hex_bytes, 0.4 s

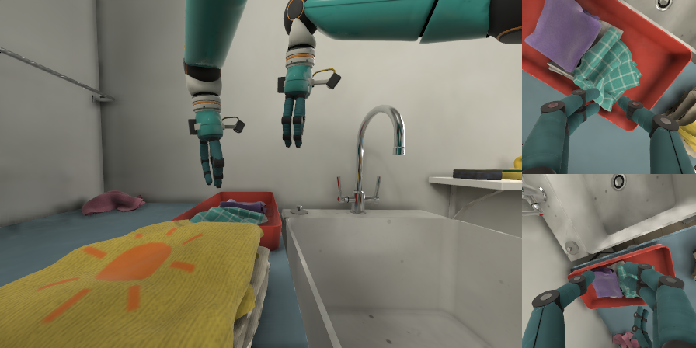R 83 -64 417, 1 97 26, -38 24 -89, 40, tips 0 -29 145, 12 28 147, -12 28 147. L -105 31 401, 7 99 12, 45 8 -89, 26, tips 0 22 146, 12 -21 147, -12 -21 147. Base. Head -3 3. Camera 157, 0 5 100, 100 0 0

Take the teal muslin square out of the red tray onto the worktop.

800800800800800800AE180080080080080080080080080082787B8497ED7BDB3CCBA800800800800800800800800800800800800800800
